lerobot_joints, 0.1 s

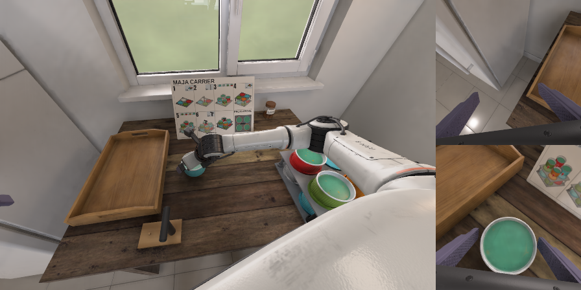R joints 65 36 -87 105 -142 65 61, 547 -94 38, 54 16 -83, 29 -96 0, 128. L joints 41 83 -27 132 -114 92 65, 434 404 232, 48 21 -85, 39 -92 0, 128. Torso joints 336. Base. Camera 144 -33 547, 64 -29 -72, -41 -91 0
{"right_j1.pos": 64.7, "right_j2.pos": 36.3, "right_j3.pos": -86.5, "right_j4.pos": 105.2, "right_j5.pos": -142.0, "right_j6.pos": 65.1, "right_j7.pos": 60.7, "right_grip.pos": 100, "left_j1.pos": 41.4, "left_j2.pos": 82.6, "left_j3.pos": -27.2, "left_j4.pos": 131.7, "left_j5.pos": -114.1, "left_j6.pos": 92.1, "left_j7.pos": 65.5, "left_grip.pos": 100, "t1.pos": 336.0, "forward.pos": 0.0, "left.pos": 0.0, "turn_left.pos": 0.0}

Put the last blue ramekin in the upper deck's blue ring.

{"right_j1.pos": 64.7, "right_j2.pos": 36.3, "right_j3.pos": -86.5, "right_j4.pos": 105.2, "right_j5.pos": -142.0, "right_j6.pos": 65.1, "right_j7.pos": 60.7, "right_grip.pos": 71, "left_j1.pos": 41.4, "left_j2.pos": 82.6, "left_j3.pos": -27.2, "left_j4.pos": 131.7, "left_j5.pos": -114.1, "left_j6.pos": 92.1, "left_j7.pos": 65.5, "left_grip.pos": 100, "t1.pos": 336.0, "forward.pos": 0.0, "left.pos": 0.0, "turn_left.pos": 0.0}
